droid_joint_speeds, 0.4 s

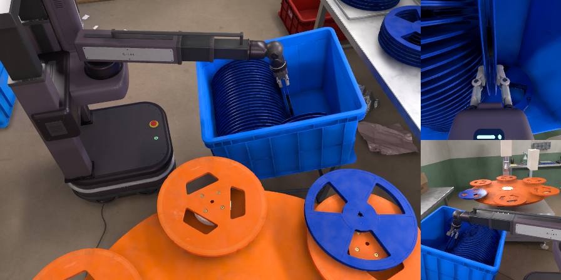R joints 15 106 115 2 -70 83, 791 -195 680, 34 -5 -94, 93 -14 34, 17. Torso joints 362. Camera 242 -1259 1809, 12 59 -80, 98 -21 -1

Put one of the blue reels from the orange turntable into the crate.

[0.00, -0.002, -0.002, 0.00, 0.01, 0.00, 1.00, 0.014]
